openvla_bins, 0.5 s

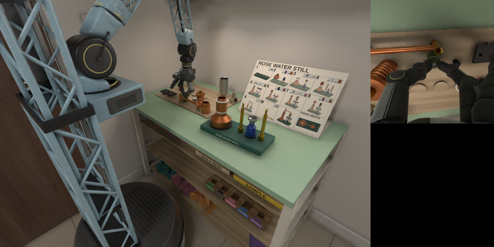R 5 -193 1230, -2 81 59, -60 -48 64, 10, tips 0 -11 175, 30 119 162, 0 22 178, -30 119 162. Base. Camera 1285, -5 -85 -52

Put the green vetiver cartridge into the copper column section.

127 120 123 128 128 128 0 128 128 128 128 117 135 128 128 128 128 117 135 128 128 128
